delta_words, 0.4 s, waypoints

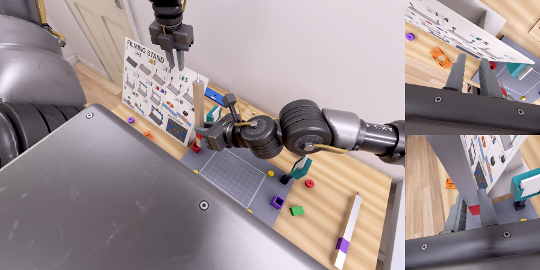R -2 438 288, -63 59 51, 68 10 73, 19. L -84 355 474, 0 100 1, 94 0 -34, 22. Base. Camera 632, 0 86 51, 100 0 0

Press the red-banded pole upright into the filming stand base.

R left 16 down 40 away 17 tipaway 8 ccw 6 tipleft 1 close 19 L right 0
